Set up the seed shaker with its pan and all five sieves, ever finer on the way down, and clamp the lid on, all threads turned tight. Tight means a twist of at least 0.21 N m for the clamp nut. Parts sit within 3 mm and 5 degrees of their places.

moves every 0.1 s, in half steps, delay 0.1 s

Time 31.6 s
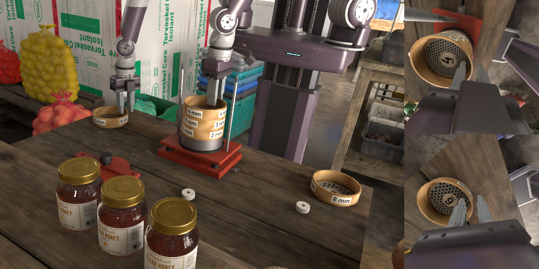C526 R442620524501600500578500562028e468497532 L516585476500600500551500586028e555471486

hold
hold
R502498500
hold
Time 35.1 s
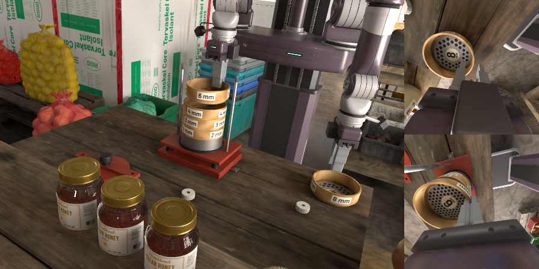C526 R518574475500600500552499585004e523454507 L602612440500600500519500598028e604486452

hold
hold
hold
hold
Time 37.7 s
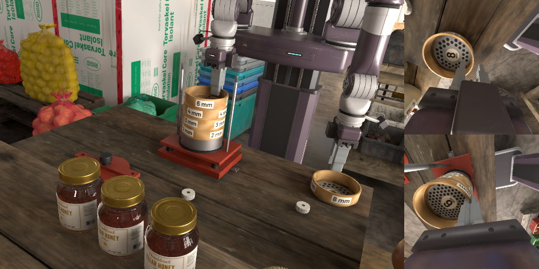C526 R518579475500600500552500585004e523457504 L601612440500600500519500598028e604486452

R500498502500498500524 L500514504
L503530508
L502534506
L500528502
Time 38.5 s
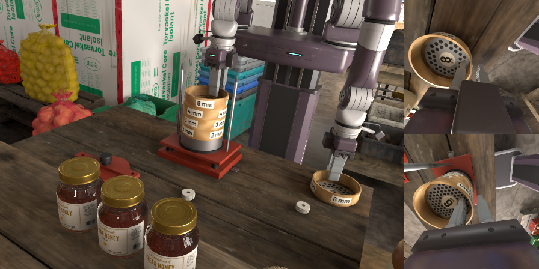C526 R518579475500600500552500586028e523457504 L602621440500600500519500598011e604494450

hold
hold
hold
R500476504 L498472504
R498452506 L491442511498504500500
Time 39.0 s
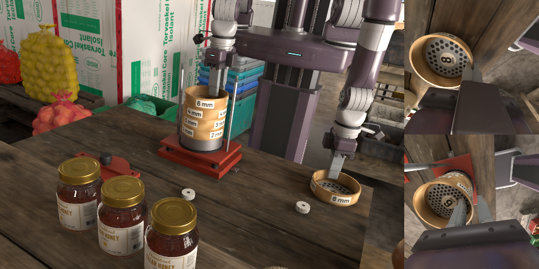C526 R518577475500600500552500586028e523456505 L602618440500600500519500598004e604492451

R487448519 L476420528500506500500
R470454536 L459408545500508500500
R445464552 L447410555500510500500e471422584
R424474563 L440414560502510498500
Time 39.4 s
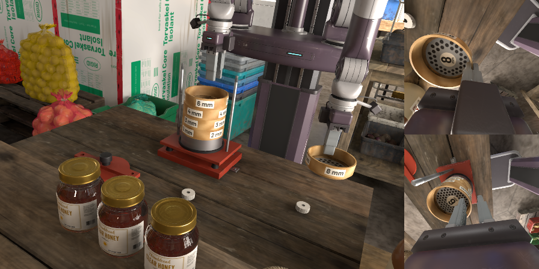C526 R511567482500600500552500586028e521448516 L594600449500600499525502597004e599474464

R410490564 L436418562502510500500
R402506558 L432422563502510502500
R397516553 L430426563502510502500
R395522549 L426430565502510500500
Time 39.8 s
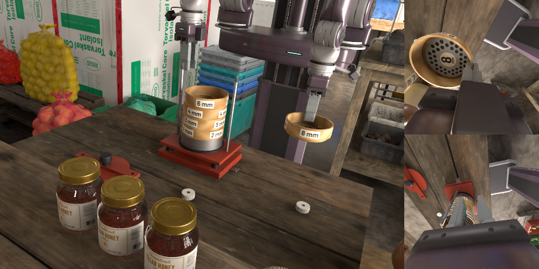C526 R490567495501600499552500586028e509448522 L579582462500600498532502595004e595460481

R395522547 L422436565504510500500
R395518545 L418442563504510502500
R391514543 L412448564502510502500
R390508541 L406456560502510502500
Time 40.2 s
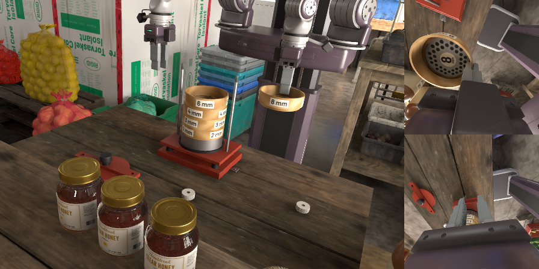C526 R467572504502600499552500586028e495453525 L561569476500600498539502592004e593452492

R400502536 L399464553502510502500
R412500532 L393472543502510502500
R433500522 L389484523502510500500
R453498515 L388494503502510502500
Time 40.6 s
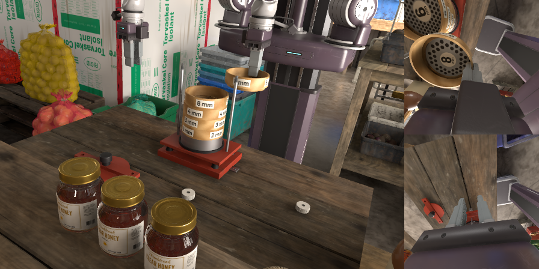C526 R449572510501600499552500586028e486457528 L540564484501600499545501589004e585452495

R476498508 L400500478502508502500
L419506461500508502500
L441510460
L464512468
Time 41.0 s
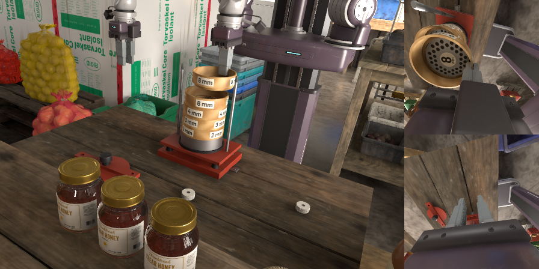C526 R444572512501600500552500586028e483459529 L520564479501600500551499586004e570459492

L483506483
hold
L502498500
hold
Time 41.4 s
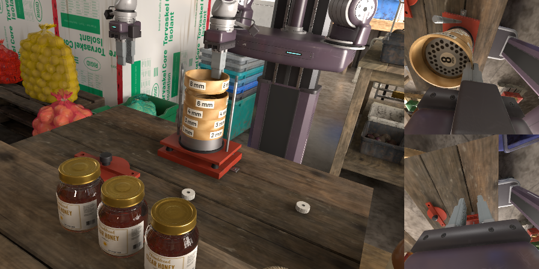C526 R445572512500600500552500586028e483459529 L516566476500600500551500586004e566462489

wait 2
R504498500 L504498500
hold
R504496500 L504498500
Le482474493
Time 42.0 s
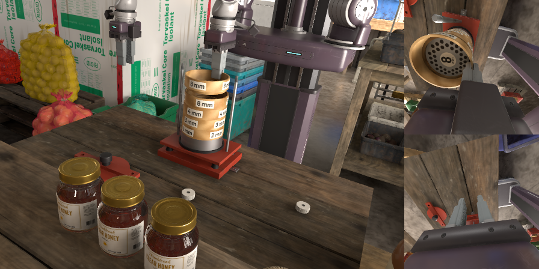C526 R445572511500600500552500586028e483459529 L516566476500600500551500586004e566462489

hold
hold
L504500500
L506504500
L506508500
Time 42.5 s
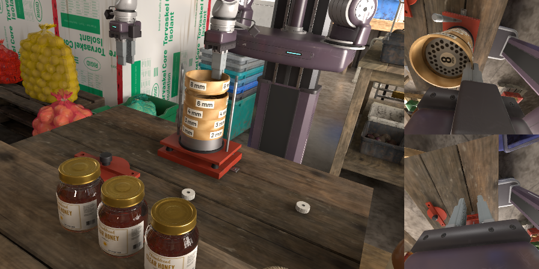C526 R445572511500600500552500586028e484458529 L517567476500600500551500586004e566462489

L504508500
L502508500
L502508502
L502508502
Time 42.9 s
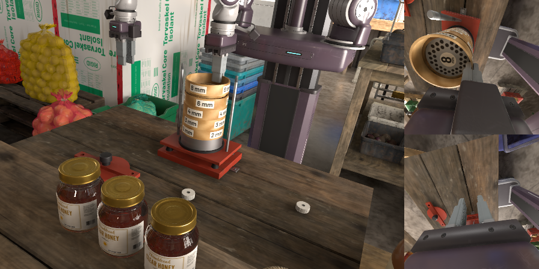C526 R445572511500600500552500586028e484458529 L517569476501600500551500586004e565464489

L502508500
L502508500
L504508500
L504510500500500500500
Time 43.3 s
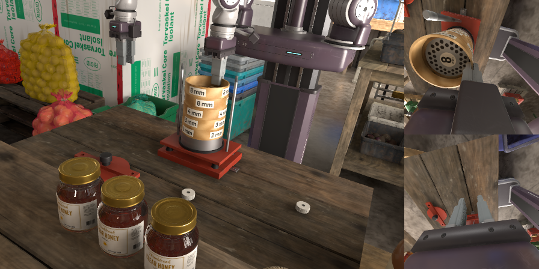C526 R445572511500600500552500586028e484458529 L516570476500600500551500586004e565464489

L502498500
hold
hold
L504498502
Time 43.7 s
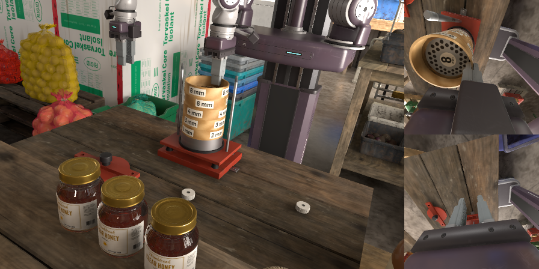C526 R445572511500600500552500586028e484459529 L516570475500600500551500586004e565464489

hold
hold
L504498502500500500524
hold
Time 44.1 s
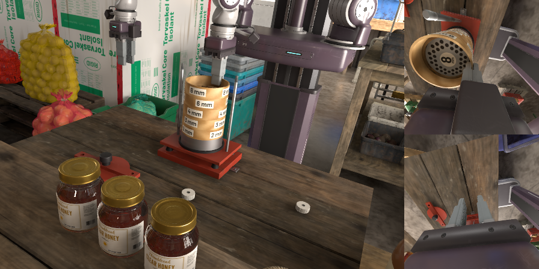C526 R445572511500600500552500586028e484458529 L517570476500600500551500586005e565464489

hold
L502498500
R504502494500500500532
R508514471
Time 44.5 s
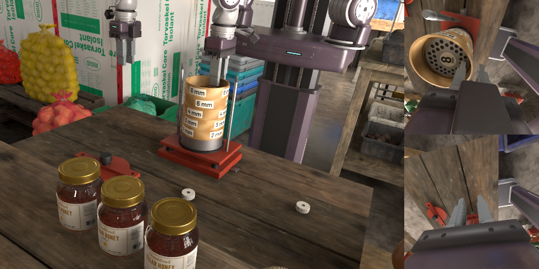C526 R445573511500600500552500586032e483459529 L517570476500600500551500586028e565464489

R514526445500498500500 L502492500
R521540420500496502500 L502470500
R524550404 L510452497
R527554398498498500500 L528448494
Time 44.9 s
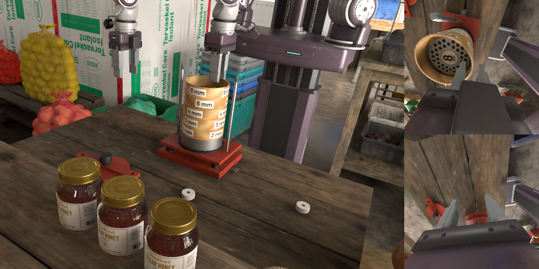C526 R448581495500600501550499586060e482466517 L517564475500600500551501586028e567461489

R527554396498496500500 L549454485
R527554394 L572462467
R527554394498496502500 L591474450
R525552396 L598490442
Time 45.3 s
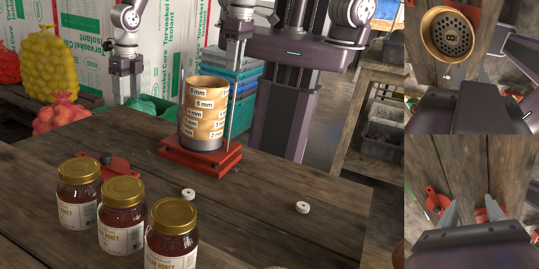C526 R454594472500600501548499588060e484480502 L531556468499600500551501586028e580453488

R525552396498496500500 L600502435e547480477
R522550406 L596508434e536488474
R519546421496498500500 L594512434
R514538445 L594514434
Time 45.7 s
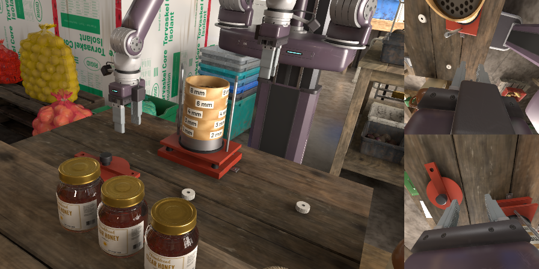C526 R459606451500600501546499589060e487497490 L552558453499600500551500586028e590450483

R508526467 L594514434
R503512486 L592516432
L588516430
L578512435
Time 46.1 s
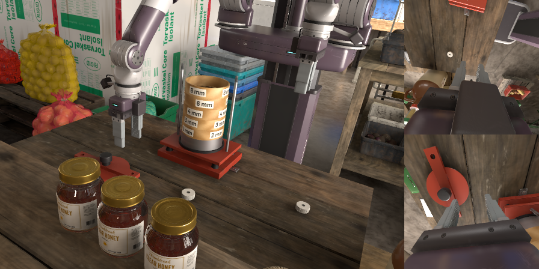C526 R460609446500600500546500589060e488502488 L572561438499600500551500586028e596451476

L566510442
L549508455
L534504470
L517500487
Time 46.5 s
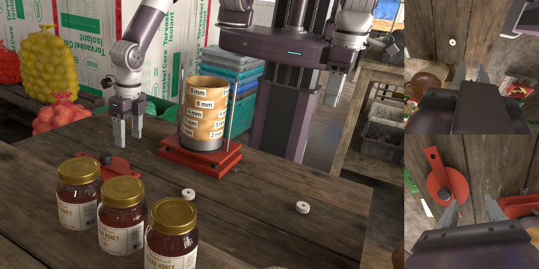C526 R460609446500600500546500589060e488502488 L583563427500600500551500586028e600453469

hold
Le493496486
R502498502 L500500502500500500500
hold
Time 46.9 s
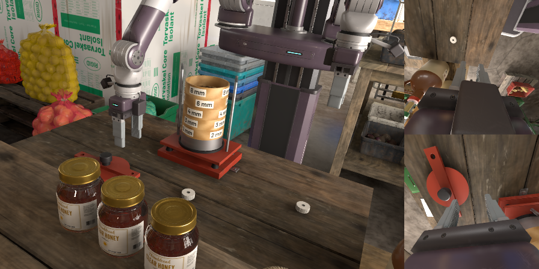C526 R460609446500600500546500589060e488502488 L583563427500600500551500586028e600452469

hold
L502498502
hold
R498498504 L500498502
L500498504
hold
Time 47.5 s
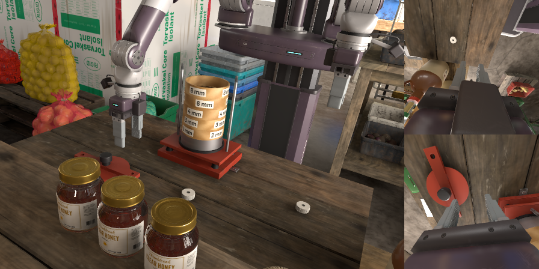C526 R460609447500600500546500589060e487502488 L583563427500600500551500586028e600452469

L500498502
hold
hold
B506499500
B518495500
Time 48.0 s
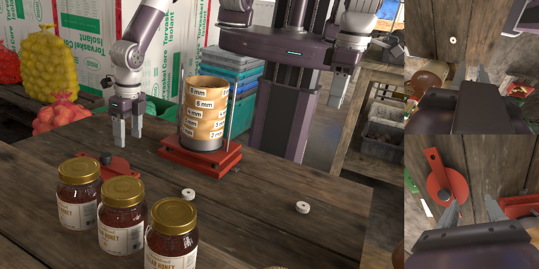C526 R460609446500600499546501589060e487502487 L583563427500600500551500586028e599452468

B531492500
B537491500
B534492500
B522494500
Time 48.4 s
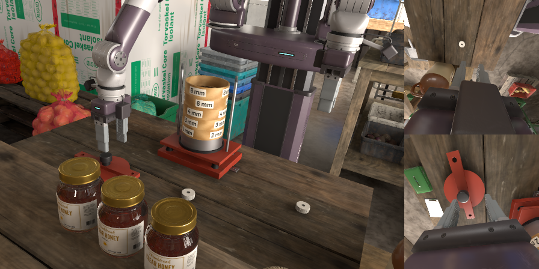C526 R448610435500600500546500589060e476502477 L571564415500600500551500586028e588452457

hold
hold
hold
hold
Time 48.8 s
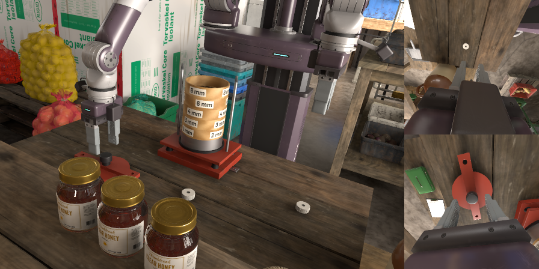C526 R447609435500600499546501589060e475501476 L571563415500600499551501586028e587452457

hold
hold
hold
hold
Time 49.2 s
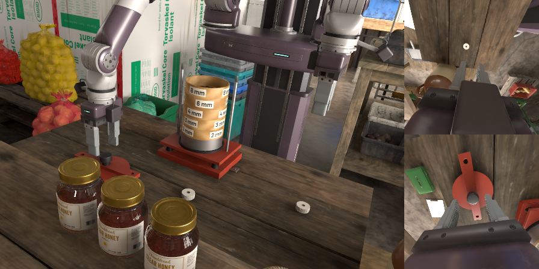C526 R447610434500600500546500589060e475502475 L570563414500600500551500586028e587452456

hold
hold
R502520500500498500500
R504538500
